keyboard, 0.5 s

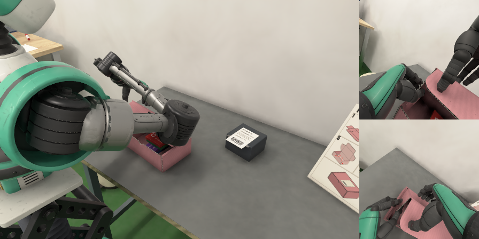R -165 539 886, -2 100 -4, 69 4 72, 70, tips 15 2 124, 21 88 125, 4 87 125, -12 88 122, -27 86 110. L -194 607 914, 86 35 37, 32 20 -93, 1, tips 15 -35 125, 22 -53 126, 5 -50 124, -13 -47 121, -28 -49 109. Base. Camera 1510, 0 56 83, 100 0 0

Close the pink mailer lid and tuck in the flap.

R> d9 f21 w9 k4 j4 x13 thumb -1 5 0 L> x1 thumb 1 -1 0
